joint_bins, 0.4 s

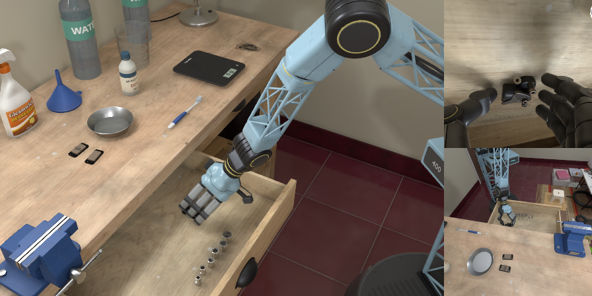R joints 9 51 -16 112 -32 -16 -28, 747 -287 754, 49 -21 -85, 65 73 19, 69, tips 0 -47 175, 30 46 178, 0 45 179, -30 44 178. Torso joints 478. Camera 935 711 1823, -19 -74 -64, -97 25 0

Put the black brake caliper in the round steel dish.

128 128 128 128 128 128 128 156 128 123 128 128 129 128 128 129 128 128 129 128 128
